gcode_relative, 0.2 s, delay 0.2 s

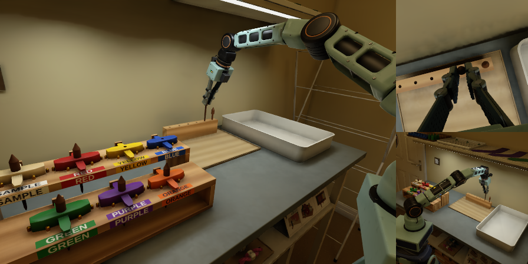R 701 -402 184, 38 -14 -91, -35 -94 0, 15. Base. Camera 224 499 409, 46 -81 -36, -85 -52 7

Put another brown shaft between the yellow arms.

G91 G1 X-5.5 Y23.4 Z4.9 A0.0 B0.0 C0.0 S0.0
